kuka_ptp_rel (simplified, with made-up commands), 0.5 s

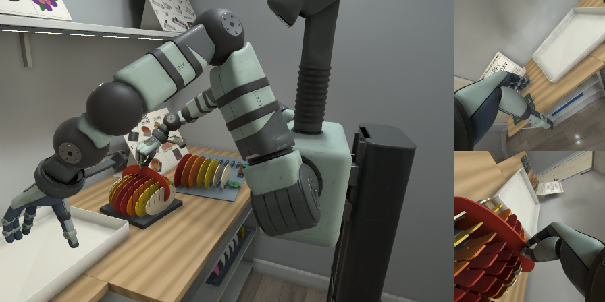R joints 122 23 -9 70 -45 -26 -70, 626 -278 165, 31 -1 -95, 37 92 11, 0, tips 14 34 105, 14 45 106, 5 38 53, -8 36 47. L joints 154 -13 -58 122 -55 -10 -15, 440 350 298, 0 0 -100, -100 0 0, 81, tips 13 10 103, 18 -89 104, 3 -89 105, -11 -90 102. Torso joints 730. Base. Camera 49 712 607, 24 -92 -31, -96 -27 4

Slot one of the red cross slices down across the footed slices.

R: PTP_REL {A1 -2.12, A2 0.19, A3 0.57, A4 -1.23, A5 -0.05, A6 0.65, A7 -0.41}
